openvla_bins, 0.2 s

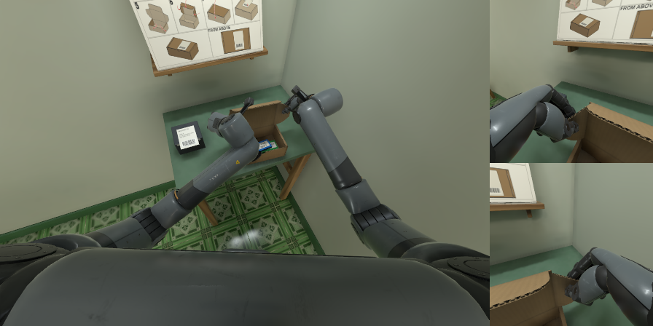R 166 -220 707, -52 24 82, 40 -78 48, 0, tips 15 40 123, 24 52 125, 6 56 125, -14 43 57. L -67 -148 660, 24 -3 97, 91 37 -21, 0, tips 17 -40 123, 24 -55 125, 6 -53 124, -14 -43 56. Base. Head 2 58. Camera 1446, 0 -53 -85

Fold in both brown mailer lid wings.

121 142 123 136 131 139 0 128 128 128 128 128 128 128 128 128 128 128 128 142 136 128 135 121 120 0 128 128 128 128 128 128 128 128 128 128 128 128 128 128 128 128 128
